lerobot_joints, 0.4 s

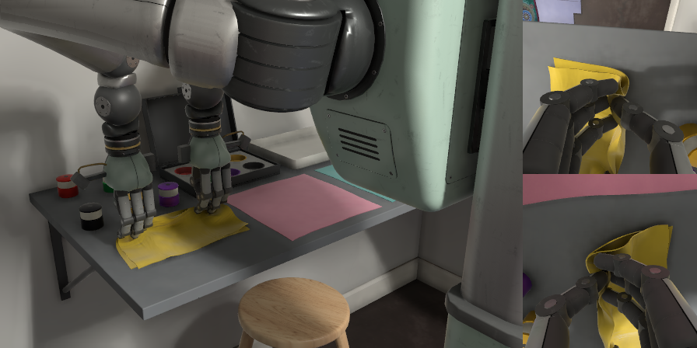R joints 104 -4 -119 85 -61 15 1, 503 60 40, 0 0 -100, -100 1 0, 0, tips 0 -11 145, 23 -6 141, 0 6 148, -23 -4 144. L joints 106 39 -124 108 -64 5 -25, 502 224 40, 0 -1 -100, 100 -1 0, 0, tips 0 11 145, 23 -1 142, 0 -7 148, -23 5 144. Torso joints 689. Base. Camera -349 582 479, 74 -57 -35, -61 -79 -1
{"right_j1.pos": 103.6, "right_j2.pos": -3.7, "right_j3.pos": -119.3, "right_j4.pos": 85.5, "right_j5.pos": -60.6, "right_j6.pos": 15.5, "right_j7.pos": 0.5, "right_grip.pos": 0, "right_thumb_x.pos": 0.0, "right_thumb_y.pos": -11.4, "right_thumb_z.pos": 144.8, "right_index_x.pos": 23.0, "right_index_y.pos": -6.2, "right_index_z.pos": 141.4, "right_middle_x.pos": 0.0, "right_middle_y.pos": 6.3, "right_middle_z.pos": 147.7, "right_ring_x.pos": -23.0, "right_ring_y.pos": -3.7, "right_ring_z.pos": 144.4, "left_j1.pos": 106.2, "left_j2.pos": 39.4, "left_j3.pos": -123.6, "left_j4.pos": 107.6, "left_j5.pos": -63.9, "left_j6.pos": 5.1, "left_j7.pos": -25.0, "left_grip.pos": 0, "left_thumb_x.pos": 0.0, "left_thumb_y.pos": 10.5, "left_thumb_z.pos": 144.7, "left_index_x.pos": 23.0, "left_index_y.pos": -1.2, "left_index_z.pos": 141.9, "left_middle_x.pos": 0.0, "left_middle_y.pos": -6.6, "left_middle_z.pos": 147.8, "left_ring_x.pos": -23.0, "left_ring_y.pos": 4.5, "left_ring_z.pos": 143.9, "t1.pos": 689.3, "forward.pos": 0.0, "left.pos": 0.0, "turn_left.pos": 0.0}

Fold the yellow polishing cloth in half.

{"right_j1.pos": 102.2, "right_j2.pos": -4.8, "right_j3.pos": -120.8, "right_j4.pos": 81.0, "right_j5.pos": -59.9, "right_j6.pos": 16.3, "right_j7.pos": -2.2, "right_grip.pos": 0, "right_thumb_x.pos": 0.0, "right_thumb_y.pos": 11.4, "right_thumb_z.pos": 132.4, "right_index_x.pos": 23.0, "right_index_y.pos": -6.7, "right_index_z.pos": 141.3, "right_middle_x.pos": 0.0, "right_middle_y.pos": -10.9, "right_middle_z.pos": 139.7, "right_ring_x.pos": -23.0, "right_ring_y.pos": -10.6, "right_ring_z.pos": 140.6, "left_j1.pos": 104.5, "left_j2.pos": 37.6, "left_j3.pos": -123.7, "left_j4.pos": 103.2, "left_j5.pos": -63.0, "left_j6.pos": 5.6, "left_j7.pos": -27.2, "left_grip.pos": 0, "left_thumb_x.pos": 0.0, "left_thumb_y.pos": -12.5, "left_thumb_z.pos": 131.1, "left_index_x.pos": 23.0, "left_index_y.pos": -0.6, "left_index_z.pos": 141.5, "left_middle_x.pos": 0.0, "left_middle_y.pos": 11.2, "left_middle_z.pos": 139.8, "left_ring_x.pos": -23.0, "left_ring_y.pos": 10.9, "left_ring_z.pos": 140.6, "t1.pos": 689.3, "forward.pos": 0.0, "left.pos": 0.0, "turn_left.pos": 0.0}
